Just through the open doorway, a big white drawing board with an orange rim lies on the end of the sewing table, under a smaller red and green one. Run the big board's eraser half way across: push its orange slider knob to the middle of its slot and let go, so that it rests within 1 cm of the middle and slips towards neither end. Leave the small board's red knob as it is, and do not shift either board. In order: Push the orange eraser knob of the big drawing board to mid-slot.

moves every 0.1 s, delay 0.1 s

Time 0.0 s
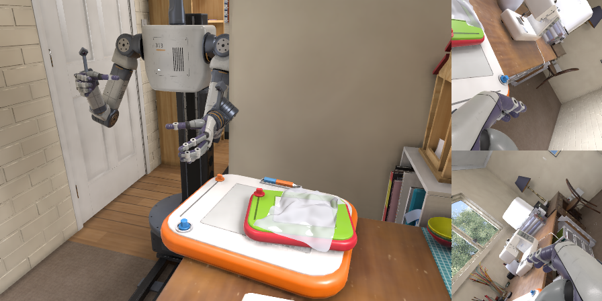C521 R402542516590495456456494411096t515488623i521606624m504606625r487607622l472604602e360601621 L468572459409507458458471586096t515512623i521394624m504394625r487393622l472396602e486604572

hold
B500500498
B500500492
B500500483
B500500474
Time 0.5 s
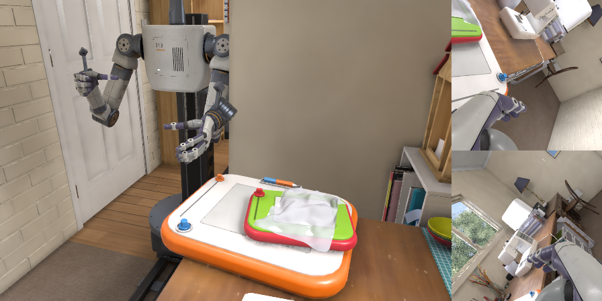C521 R400542517589495454454494411096t515488623i521606624m504606625r487607622l472604602e360601622 L465573459409507460460471587096t515512623i521394624m504394625r487393622l472396602e485604572

B499500467
B499500459
B499500452
B500500444
